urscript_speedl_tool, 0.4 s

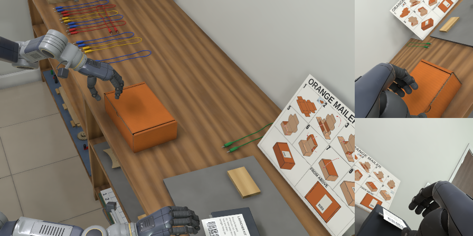R 70 1004 741, 84 50 18, 49 -86 11, 33, tips 15 23 124, 21 71 125, 4 71 125, -12 71 122, -27 73 109. L -185 949 1196, 17 98 1, -98 18 -7, 44, tips 15 -17 124, 21 -76 125, 4 -76 125, -12 -77 122, -28 -78 109. Base. Camera 1925, 3 65 76, 100 -4 0

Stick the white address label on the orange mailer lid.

speedl(in_tool([-0.001, -0.033, 0.073, -0.33, -0.01, 0.01]), a=5) # right
rq_move(169) # right
set_thumb([0.000, 0.000, 0.000]) # right
set_index([0.000, 0.000, 0.000]) # right
set_middle([0.000, 0.000, 0.000]) # right
set_ring([0.000, 0.000, 0.000]) # right
set_little([0.000, 0.000, 0.000]) # right
speedl(in_tool([0.000, 0.000, 0.000, 0.00, 0.00, 0.00]), a=5) # left
rq_move(139) # left
set_thumb([0.000, 0.000, 0.000]) # left
set_index([0.000, 0.000, 0.000]) # left
set_middle([0.000, 0.000, 0.000]) # left
set_ring([0.000, 0.000, 0.000]) # left
set_little([0.000, 0.000, 0.000]) # left
set_base([0.000, 0.000, 0.000])
